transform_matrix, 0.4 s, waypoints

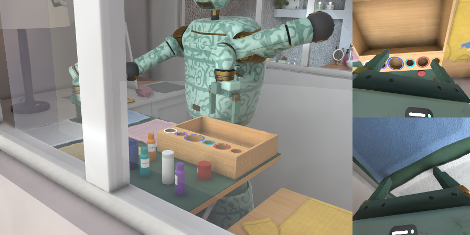R 601 -244 27, -1 0 -100, 0 100 0, 110. L 302 370 164, -1 0 -100, 0 100 0, 110. Base. Camera 1049 1294 517, -50 -82 -30, -86 52 1
right matrix: -1.000 0.000 -0.008 0.601 0.000 1.000 0.003 -0.244 0.008 0.003 -1.000 0.027; gripper: 0.110
left matrix: -1.000 -0.001 -0.007 0.302 -0.001 1.000 0.003 0.370 0.007 0.003 -1.000 0.164; gripper: 0.110
base: 0.000 0.000 0.000

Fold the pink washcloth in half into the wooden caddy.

right matrix: -1.000 0.000 -0.001 0.596 0.000 1.000 0.000 -0.242 0.001 0.000 -1.000 0.032
left matrix: -1.000 -0.001 0.000 0.296 -0.001 1.000 0.000 0.372 0.000 0.000 -1.000 0.165
base: -0.065 0.030 0.162
